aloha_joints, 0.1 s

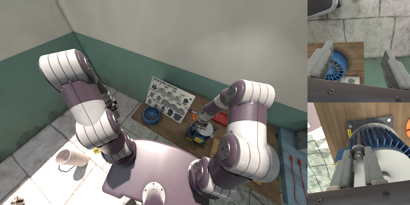R joints 1 18 41 106 0 15 102, 368 -195 199, 0 0 -100, 97 -23 0, 21. L joints 42 6 25 122 1 26 -71, 269 378 297, 1 0 -100, 47 88 0, 80. Torso joints 849. Base. Camera 11 21 914, 55 16 -82, 27 -96 0
[0.741, 0.103, 0.441, 2.135, 0.013, 0.457, -1.244, 0.85, 0.023, 0.319, 0.708, 1.852, 0.001, 0.262, 1.780, 0.22, 0.849, 0.000, 0.000, 0.000]

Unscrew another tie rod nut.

[0.741, 0.103, 0.441, 2.135, 0.013, 0.457, -1.244, 0.85, 0.021, 0.316, 0.709, 1.855, -0.003, 0.257, 2.275, 0.22, 0.849, 0.000, 0.000, 0.000]
